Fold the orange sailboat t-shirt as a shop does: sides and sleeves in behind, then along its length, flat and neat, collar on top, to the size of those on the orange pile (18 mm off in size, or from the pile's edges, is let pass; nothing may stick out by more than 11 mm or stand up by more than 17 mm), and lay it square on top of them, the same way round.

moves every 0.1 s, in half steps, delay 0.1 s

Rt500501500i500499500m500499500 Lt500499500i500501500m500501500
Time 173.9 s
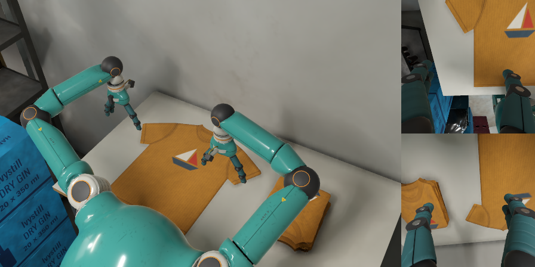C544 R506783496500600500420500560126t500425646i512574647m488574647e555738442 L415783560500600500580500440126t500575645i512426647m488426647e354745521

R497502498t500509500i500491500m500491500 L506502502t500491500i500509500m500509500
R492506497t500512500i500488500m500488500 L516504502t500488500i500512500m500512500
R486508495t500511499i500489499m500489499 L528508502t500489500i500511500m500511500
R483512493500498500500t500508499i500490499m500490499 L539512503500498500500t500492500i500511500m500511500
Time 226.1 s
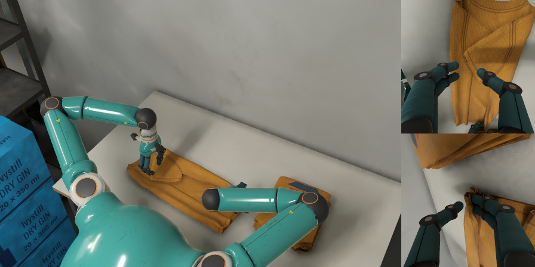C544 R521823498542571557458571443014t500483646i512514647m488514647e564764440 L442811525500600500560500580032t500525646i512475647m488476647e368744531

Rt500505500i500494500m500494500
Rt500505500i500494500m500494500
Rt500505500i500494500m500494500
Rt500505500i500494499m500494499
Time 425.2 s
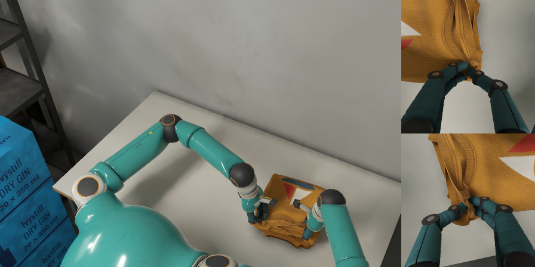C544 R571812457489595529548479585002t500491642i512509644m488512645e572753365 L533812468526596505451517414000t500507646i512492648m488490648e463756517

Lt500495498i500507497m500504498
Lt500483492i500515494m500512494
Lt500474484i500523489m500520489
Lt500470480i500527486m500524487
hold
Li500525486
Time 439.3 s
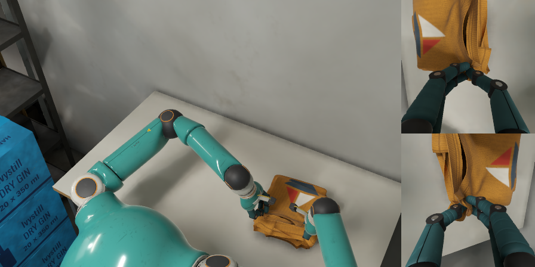C544 R570802453502589546545458579000t500491646i512504647m488507648e563745352 L534802468535591520454536419000t500504645i512495647m488491647e464747513

R500498503517500490500 L501498498508500496500
R500498503516500492500 L500498497507500497500
R502498501512500494500 L498498499504500498500
R502498501508500496500 L500500500
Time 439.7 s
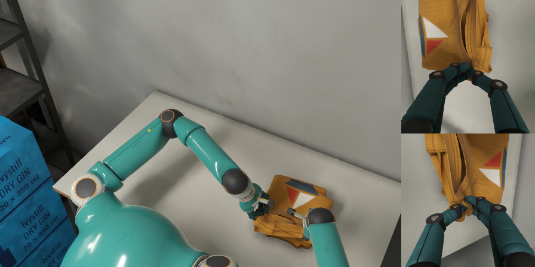C544 R571802453508583555542447574000t500491646i512504647m488507648e559743348 L534802467537590524454540421000t500504645i512495647m488491647e465746512

L502500501501500498500
hold
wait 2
R502500501m500473484
R502500504t500523487i500485491m500481489
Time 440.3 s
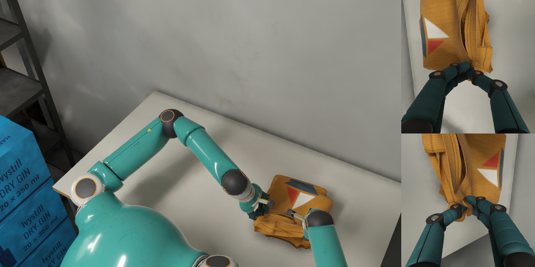C544 R571802454509582556541445573000t500491646i512504647m488507648e558743347 L534802468538589525455541421000t500504645i512495647m488491647e465746512

R504498505t500506495i500500497m500496495
R504496505t500493499i500510499m500507498
R503496507t500491500i500512500m500508499
R503498507t500491501i500512501m500508500
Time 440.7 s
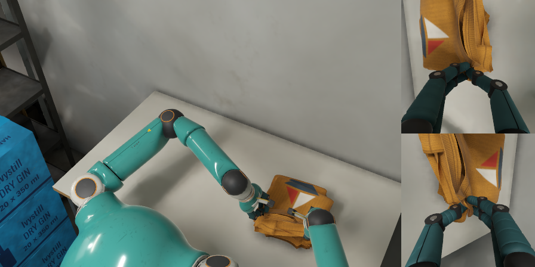C544 R571801455509582556541446573005t500488645i512509645m488511646e559743348 L534802468538589525455541421000t500504645i512495647m488491647e465746512

Ri500506501m500504500
Rt500499500i500501500m500501500
Ri500499500
Rt500501500
hold
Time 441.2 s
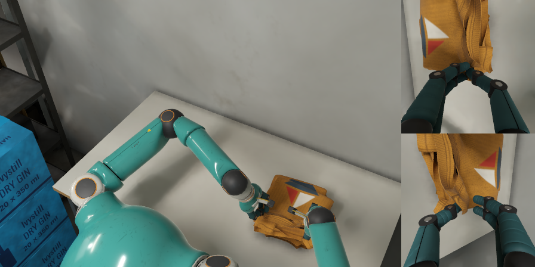C544 R572801455509582556541445573017t500482645i512516646m488516647e560744349 L534802468538589525455541421000t500504645i512495647m488491647e465746512

hold
R500502497499498502500t500505500i500496500m500495500
R499502494
R498504496502500501500t500505500i500495500m500495500
R497504498t500505500i500495500m500495500
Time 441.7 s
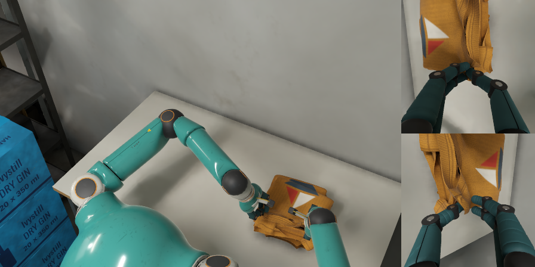C544 R572801455508582557541446573008t500487646i512513646m488512647e559743348 L534802468538589525455541421000t500504645i512495647m488491647e465746512

R498504496t500505500i500495500m500495500
R500504497t500505500i500495500m500495500
Rt500505500i500495500m500495500
Rt500506500i500495500m500494500
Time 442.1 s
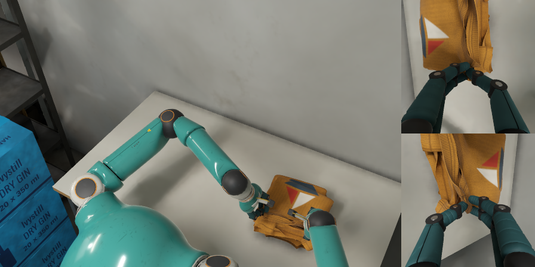C544 R571802454508582557541446573000t500491646i512508647m488508647e559743348 L534802468538589525455541421000t500504645i512495647m488491647e465746512

Rt500507499i500494499m500493499
Rt500502498i500493499m500492498
Rt500509496i500494497m500492496
Rt500521489i500486493m500483492
Rt500531482i500479488m500476487
Rt500534478i500476486m500473484
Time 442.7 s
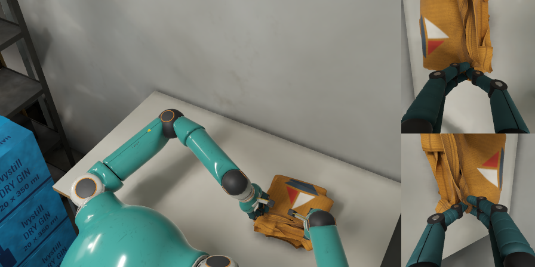C544 R571802454508582557541446573000t500493647i512505647m488507648e559743348 L534802468538589525455541421000t500504645i512495647m488491647e465746512

hold
Rt500532479m500473485
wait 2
R498496499 L500496500
R498492496497500500500 L500492503503500500500
R498486496 L502484504504500498500
R498480496e500506497 L504480505504500498500
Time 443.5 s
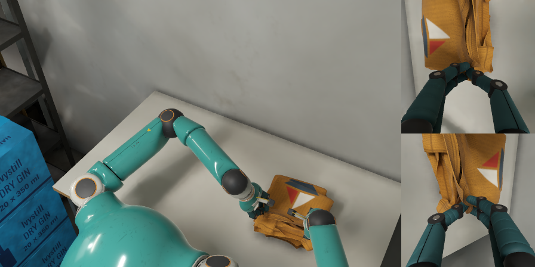C544 R571801454507583556541447574000t500493646i512505647m488507648e559743347 L534801468538589526455542421000t500504645i512495647m488491647e465745512

R498476496497500500500 L504476508505500496500
R500476497 L504476508505500496500
R500478500496502502500 L504478508504500498500
R500478500 L506478509504500498500
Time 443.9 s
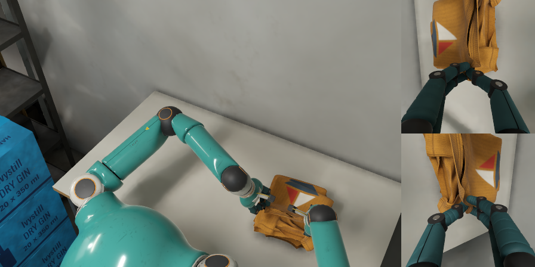C544 R571796453507583555542448574000t500493646i512505647m488507648e559744347 L535796470540587529456546423000t500504645i512495647m488491647e464742511

R500478503 L506478512504500498500
R503476502 L508478513
R505476506497500500500 L508478513503500500500
R506478509 L508480513
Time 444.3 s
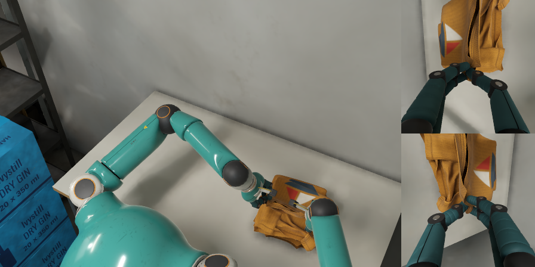C544 R571791453507584554543449575000t500493646i512505647m488507648e559744348 L537791472541586530456548424000t500504645i512495647m488491647e463740511

R507480510 L508480513501500498500
R506482509 L508482513501500498500
R504486508 L506486509
R505490506 L504490505501500498500
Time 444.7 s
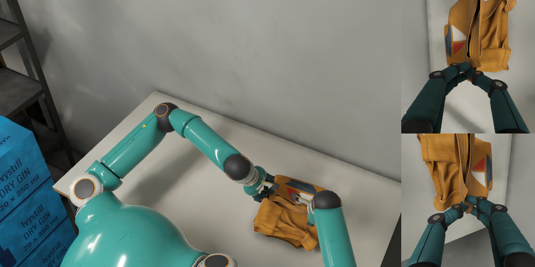C544 R572787455507585553543450575000t500493646i512505647m488507648e562745350 L538787475542585531456549425000t500504645i512495647m488491647e462738511

L502494504
R502498501
hold
hold
hold
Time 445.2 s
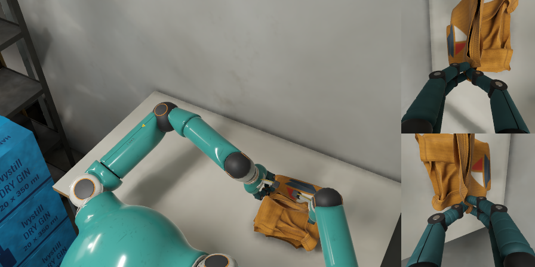C544 R573786456507585553543450575000t500493646i512505647m488507648e563745351 L539786475542585532457550425000t500504645i512495647m488491647e462738511

R498502496499500502500 L500502497
R496504495 L497504493
R496506492 L495508489
R495508489497500500500 L494510488499500502500
R493512485496500502500 L493512485
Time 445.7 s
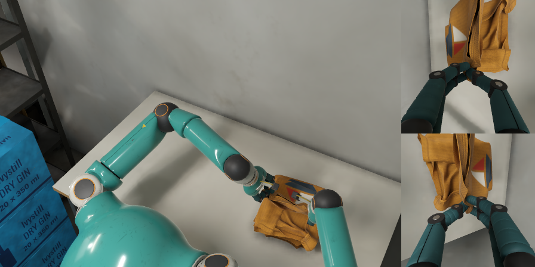C544 R572787455506585552543451575000t500493646i512505647m488507648e562745351 L538787474542585532457550425000t500504645i512495647m488491647e462738511

R492514484496498502500 L492514484499500502500
R492516484496498502500 L490516483499498502500
R493518485496500502500 L492518484497498500500
R493518485496500502500 L492520484497500500500
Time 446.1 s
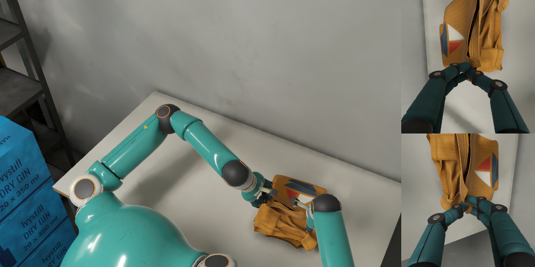C544 R570791451504587549543454577000t500493646i512505647m488507648e560744348 L536791470541586531457548424000t500504645i512495647m488491647e464739510

R495520487496500502500 L492522484
R495520487493502503500 L492522484498500503500
R495522487493502503500 L493524485
R494524488494500501500 L493526485497500500500
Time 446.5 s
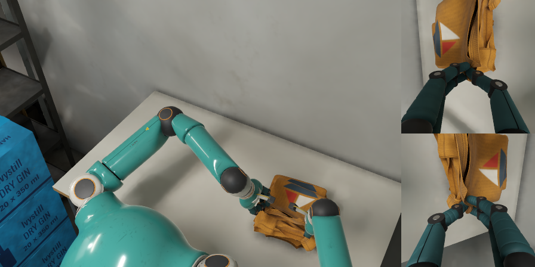C544 R569794448503589546545457579000t500493646i512505647m488507648e559743347 L534795467540587530456546423000t500504645i512495647m488491647e465741509

R494526488493500500500 L493526485497500500500
R497526490492502501500 L494524488
R497526493493502503500 L494526491497500500500
R500528497494500501500 L497528493496500502500
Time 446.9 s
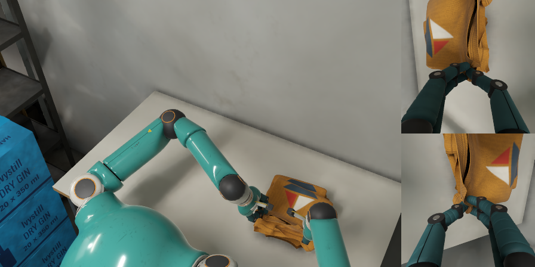C544 R568801446503591541546462581000t500493646i512505647m488507648e559743348 L533801464540587528456545422000t500504645i512495647m488491647e466744509

R500530500493500500500 L499526494
R500530500493502500500 L499524494497500500500
R500530500493502500500 L498526496496500502500
R502528501494500501500 L498522499
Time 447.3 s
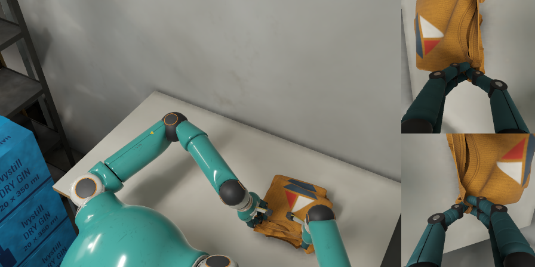C544 R568807446503593537546466582000t500493646i512505647m488507648e561744350 L532806463539588526456543421000t500504645i512495647m488491647e467747509

R503524502494500501500 L501518498499500502500
R500518503 L500514497
R502512501497502500500 L500510500
R500506500
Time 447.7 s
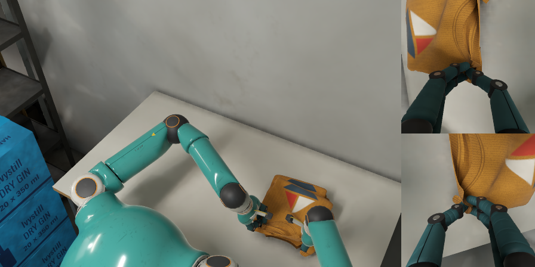C544 R568811446503594534546469583000t500493646i512505647m488507648e563746352 L532810463538589525455542421000t500504645i512495647m488491647e468749509

L500502500
R500502500
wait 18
R500494500503498500500 L500496500497500500500
R499484502504498501500 L500488503e493486503
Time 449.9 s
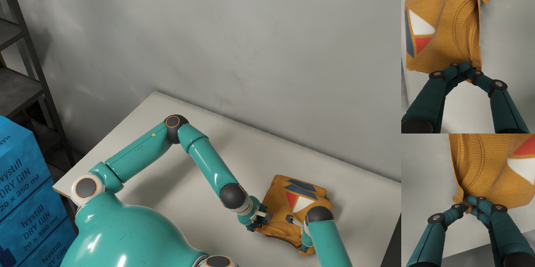C544 R568812446503594533547469583000t500493646i512505647m488507648e564746353 L532810463538589525455541421000t500504645i512495647m488491647e468750509

R499474502509498501500 L499478504e493486503
R500466503512498501500 L501472506497502500500e492486504
R502464504512498501500 L503470507
R503464507509498501500 L503468510497500500500
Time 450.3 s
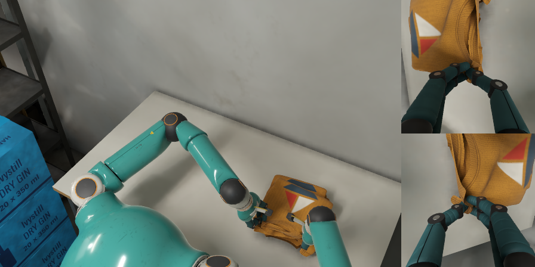C544 R568806447501592540546464581000t500493646i512505647m488507648e560744349 L532805463537590523454539420000t500504645i512495647m488491647e466746511

R503466507506498502500 L503468510
R506466509 L506468512499500502500
R507468510 L508468513
R508468513497500500500 L508468516
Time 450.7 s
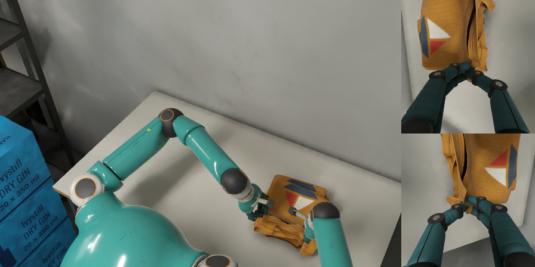C544 R569799448500590543545461580000t500493646i512505647m488507648e560743349 L533799465537590522454538420000t500504645i512495647m488491647e465744511

R507470515 L510468517
R508470516 L509470519497500500500
R508472516 L511470520
R510472517499500502500 L511472520
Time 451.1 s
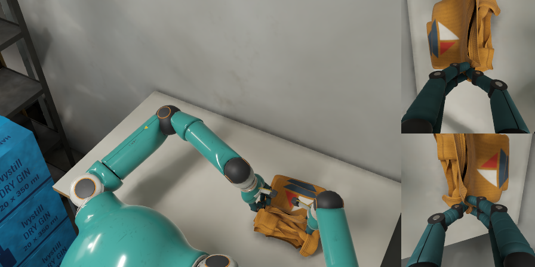C544 R571792451500591542545462581000t500493646i512505647m488507648e563745352 L535792469536591521454537419000t500504645i512495647m488491647e463742512

R510474517 L512472518499500502500
R512474518 L512474518
R511474520497500500500 L512474521
R512474521 L511474523
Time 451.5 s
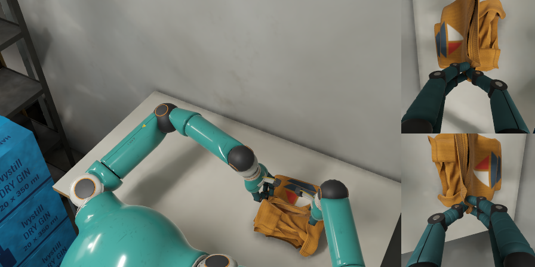C544 R573786455499591542546463581000t500493646i512505647m488507648e567747357 L538786473535591520453536419000t500504645i512495647m488491647e462740512

R513476524 L513476524497500500500
R513476524 L513478524
R514478525497502500500 L513478524499500502500
R514480525 L513478524
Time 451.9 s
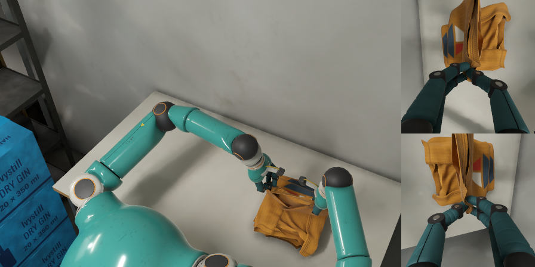C544 R575781459499591541546464582000t500493646i512505647m488507648e571749365 L540781478535592519453534419000t500504645i512495647m488491647e461739512

R511484520e509500529 L511484520
R508490513 L508490513
R504494505 L504494505
R502498501
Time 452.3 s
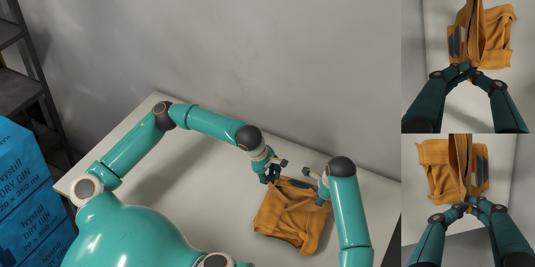C544 R578777464499592539546466582000t500493646i512505647m488507648e573750371 L543778482535592519453534419000t500504645i512495647m488491647e461738512

hold
hold
hold
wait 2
R502496504 L501496506
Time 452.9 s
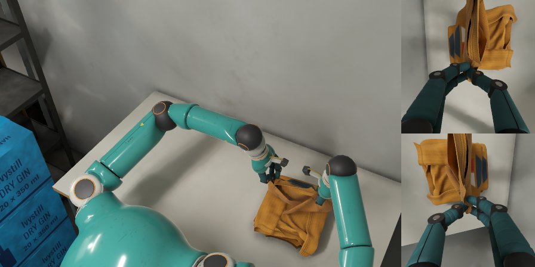C544 R578777464499592540546465582000t500493646i512505647m488507648e573750371 L543777482535592519453534419000t500504645i512495647m488491647e461738512

R506490512499498502500 L505490511498500499500
R511482520 L509482519500500497500
R514478525500500500500 L513478524502500497500
R515474528 L515476528503500495500
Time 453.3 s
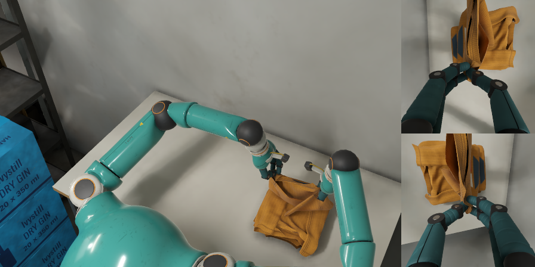C544 R580775467498592539546466582000t500493646i512505647m488507648e575750375 L544775485536591519454535419000t500504645i512495647m488491647e460737512

R515474528 L515476528
R516474529 L516474529501502496500
R516474529 L515474528502502494500
R516474529 L515474528503500495500
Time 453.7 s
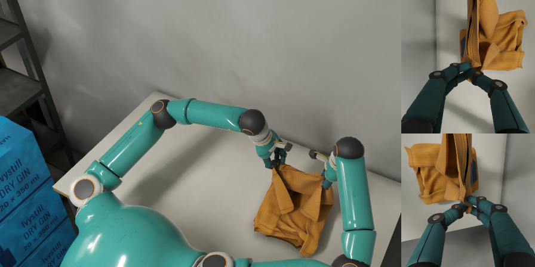C544 R583769473498592539546466582000t500493646i512505647m488507648e576751384 L548769491539590519454537419000t500504645i512495647m488491647e460736512

R516474529 L515474528503500495500
R515474528 L515474528502500494500
R515474528 L514472529502502494500
R516474529 L515474528503502495500
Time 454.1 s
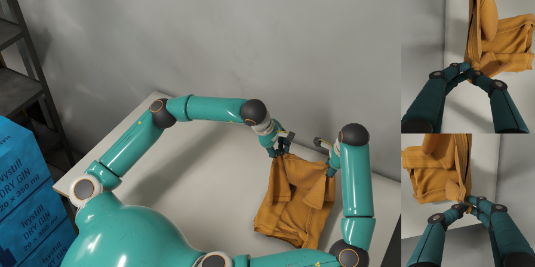C544 R587763479498592539546466582000t500493646i512505647m488507648e577750393 L551763497543588521455540420000t500504645i512495647m488491647e460735511

R516472529 L516474529503500495500
R516474529 L516474529503500495500
R516474529 L515474528503502495500
R514472529501500498500 L515474528503502495500
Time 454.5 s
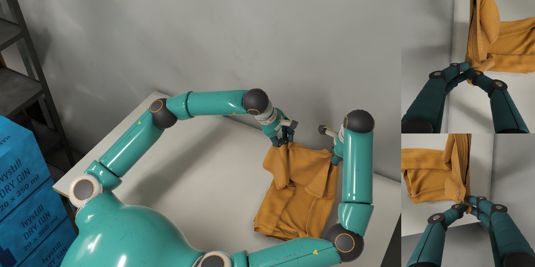C544 R591757486498592539546466582000t500493646i512505647m488507648e575746405 L555757504546586523456544422000t500504645i512495647m488491647e460733509

R515472528 L514474529503502495500
R516474529 L515474528
R516474529 L515474528503500495500
R516474529503500500500 L515474528503502495500
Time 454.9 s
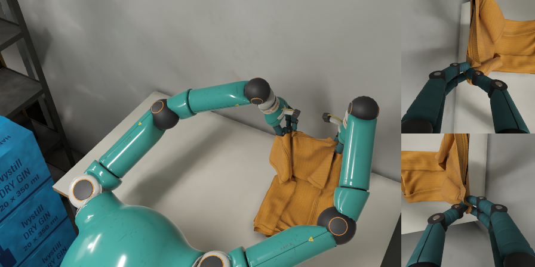C544 R594751492498592539546466582000t500493646i512505647m488507648e571742415 L558751510549584524457547423000t500504645i512495647m488491647e462731507

R516474529 L514474529503502495500
R516474529 L515474528502502494500
R513476526 L514476525502500494500
R511480520 L511482520502500497500
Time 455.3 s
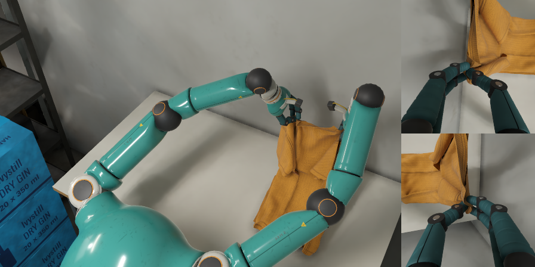C544 R597745498498592540546465582000t500493646i512505647m488507648e565736425 L562745516552582524458550424000t500504645i512495647m488491647e463730503

R508486513 L508488513
R505494506501502498500 L504494505501500498500
hold
R500500500
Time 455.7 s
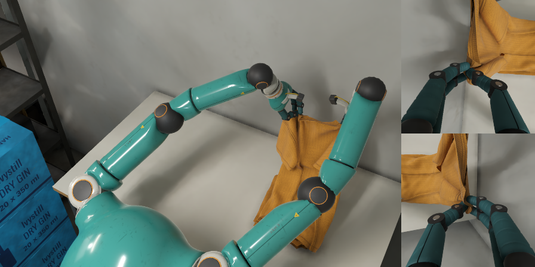C544 R598744500499591541546465581000t500493646i512505647m488507648e562734428 L563744518553581525458551425000t500504645i512495647m488491647e464730501

hold
hold
hold
hold
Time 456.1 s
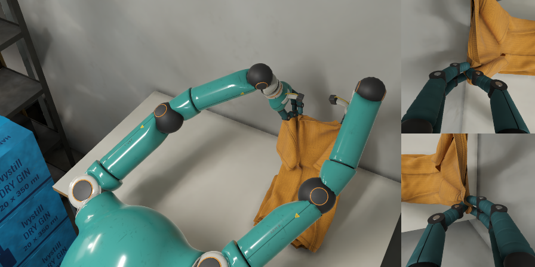C544 R598744500499591541546464581000t500493646i512505647m488507648e562734428 L563744518553581525458551425000t500504645i512495647m488491647e464730501

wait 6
R500500503501500498500 L502498501
R500500503504500498500 L502498504503500500500
R502500504505500496500 L503500507504500498500
R504500505508500496500 L504502508505500496500
R503502510511500495500 L505500511505502496500
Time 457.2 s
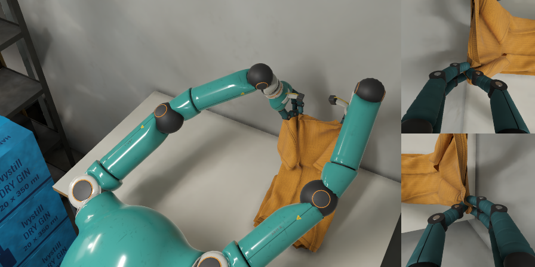C544 R599744501500590543546462580000t500493646i512505647m488507648e563735427 L563744519554580526458552426000t500504645i512495647m488491647e464730501

R503502510512500494500 L505500511507502497500
R503502510512498494500e517510473 L505502511507500497500
R503506510509500494500e513508478 L505506511
R505514511505500496500 L505514511503500500500
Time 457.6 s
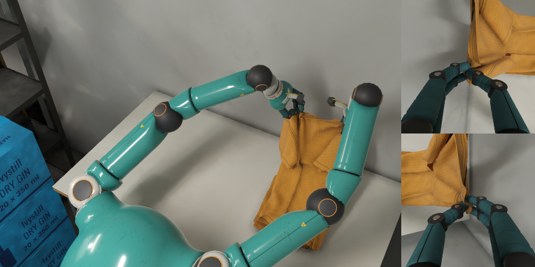C544 R599744503504587550543453577000t500493646i512505647m488507648e567738422 L564744521556578530459557428000t500504645i512495647m488491647e464730503

R506524512503500500500 L506524512
R506528509 L507528510
R505532506 L504530508502498501500
R502532504 L502532504500498503500
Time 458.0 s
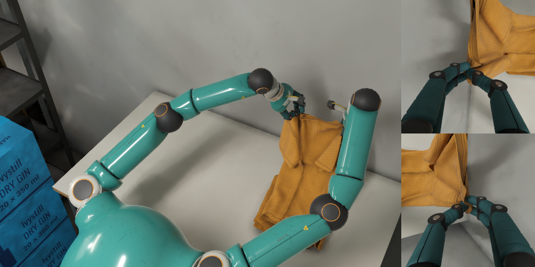C544 R601749505506585552543451576000t500493646i512505647m488507648e570742420 L566749524556577531459558429000t500504645i512495647m488491647e464734505

R500530500 L500532500
R498530496 L498532496498498503500
R496532492 L496532492
R494532488 L495530487499498504500
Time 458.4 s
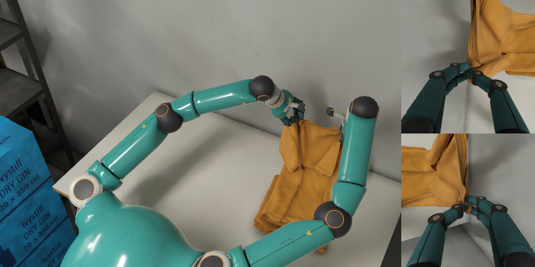C544 R600756505506585552543451576000t500493646i512505647m488507648e573747416 L565756524553579531459556428000t500504645i512495647m488491647e463736508

R492528484499500502500 L492526487499498504500
R491522481 L490522483497498505500
R489518480496500502500 L488518482497498505500
R486514475 L486514475497498505500
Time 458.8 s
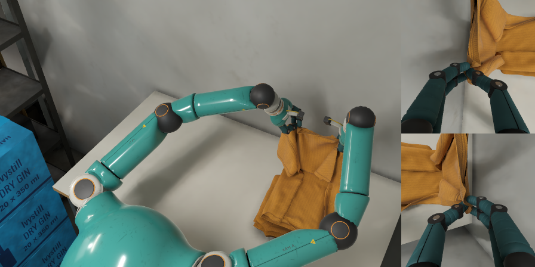C544 R599762502505585552543451576000t500493646i512505647m488507648e575750410 L563762520551581531458554427000t500504645i512495647m488491647e463737510

R484512471496498502500 L484512471
R483510468 L483510468497500505500
R481512467496500502500 L481512467497498505500
R483514468 L484514467497498505500
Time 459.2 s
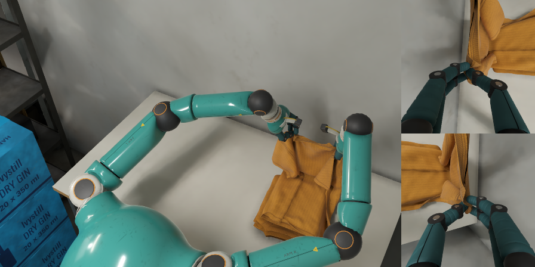C544 R595765496504587550543454577000t500493646i512505647m488507648e577752403 L560764514548583529457551425000t500504645i512495647m488491647e461737511

R485516470498500503500 L485516470498498506500
R485518470498500503500e502498462 L483518468498498506500
R482522470496500502500 L483520468497500505500
R482522470 L484520471497500505500
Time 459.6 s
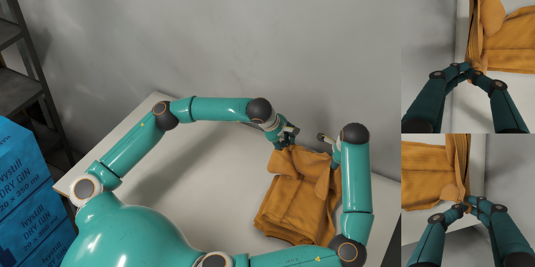C544 R592768490503588548544456578000t500493646i512505647m488507648e577752397 L557768508544585529457549424000t500504645i512495647m488491647e461737511

R484522471 L482520473498498503500
R485522470498500503500 L484522471498498503500
R484522471 L485524472498500503500
R485522472497500500500 L485524472498500503500
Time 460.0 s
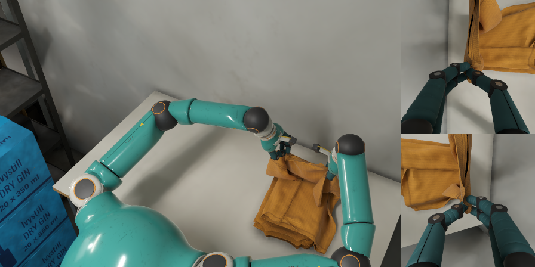C544 R588773482502589547545458579000t500493646i512505647m488507648e577753387 L552773501542587528456546423000t500504645i512495647m488491647e460738513

R485522472 L485524472498498503500
R486524475499500502500 L487524474
R486524475 L487524474498500503500
R489522477499500502500 L488520479
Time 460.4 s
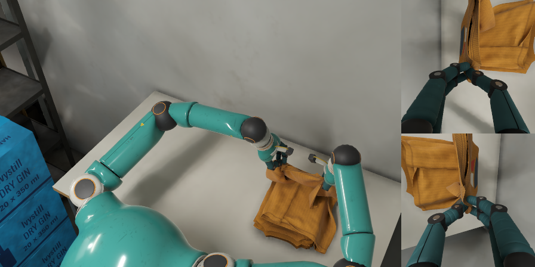C544 R585778477502589546545458579000t500493646i512505647m488507648e576753380 L549778495540588527456544422000t500504645i512495647m488491647e460740514

R491516481 L490516483
R494512488 L494512488499500502500
R496510492 L496510492
R498506496
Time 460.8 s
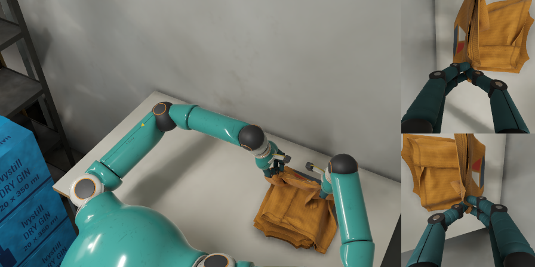C544 R583781473502589545545459579000t500493646i512505647m488507648e576753377 L547781492539588526455543422000t500504645i512495647m488491647e460740514

L498502499
hold
hold
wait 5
R497504493 L497504493
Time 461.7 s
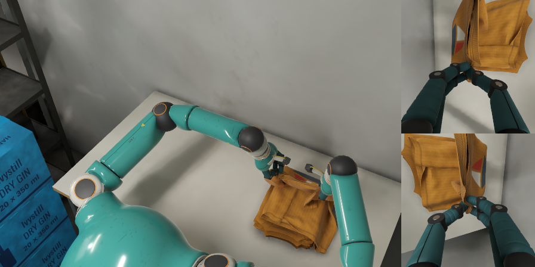C544 R583782473502589545545459579000t500493646i512505647m488507648e575753376 L547782491539589526455543421000t500504645i512495647m488491647e460741514

R492510487501500498500 L495510487501500498500
R488516479504500498500 L491516479
R485520472504500498500 L487522474504500498500
R483524468504500498500 L485526472504500498500
